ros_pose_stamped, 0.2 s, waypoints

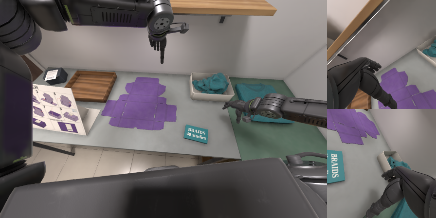R 371 -392 161, -9 -12 -99, 96 27 -12, 81, tips 13 -10 103, 18 89 104, 3 90 105, -11 90 102, -24 88 86. L 577 -43 389, 0 0 -100, -100 0 0, 81, tips 13 10 103, 18 -89 104, 3 -90 105, -11 -90 102, -24 -88 86. Base. Head -6 57. Camera 122 -10 662, 53 -5 -84, -10 -100 0
right_pose: {position: {x: 0.3711, y: -0.3917, z: 0.1605}, orientation: {x: 0.600, y: 0.796, z: -0.074, w: 0.003}}
right_gripper: {position: 0.0806}
right_thumb: {thumb_x: 0.0125, thumb_y: -0.0104, thumb_z: 0.1033}
right_index: {index_x: 0.0177, index_y: 0.0890, index_z: 0.1043}
right_middle: {middle_x: 0.0033, middle_y: 0.0896, middle_z: 0.1053}
right_ring: {ring_x: -0.0105, ring_y: 0.0899, ring_z: 0.1022}
right_little: {little_x: -0.0237, little_y: 0.0878, little_z: 0.0858}
left_pose: {position: {x: 0.5771, y: -0.0432, z: 0.3886}, orientation: {x: -0.707, y: 0.707, z: 0.001, w: 0.000}}
left_gripper: {position: 0.0806}
left_thumb: {thumb_x: 0.0126, thumb_y: 0.0103, thumb_z: 0.1033}
left_index: {index_x: 0.0177, index_y: -0.0891, index_z: 0.1042}
left_middle: {middle_x: 0.0034, middle_y: -0.0896, middle_z: 0.1052}
left_ring: {ring_x: -0.0105, ring_y: -0.0901, ring_z: 0.1021}
left_little: {little_x: -0.0237, little_y: -0.0879, little_z: 0.0857}
base: {forward: 0.0000, left: 0.0000, turn_left: 0.000}
head: {pan: -0.098, tilt: 1.002}

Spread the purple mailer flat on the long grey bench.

right_pose: {position: {x: 0.3599, y: -0.3047, z: 0.1079}, orientation: {x: 0.443, y: 0.890, z: -0.104, w: -0.037}}
left_pose: {position: {x: 0.5771, y: -0.0429, z: 0.3886}, orientation: {x: -0.707, y: 0.707, z: 0.001, w: 0.000}}
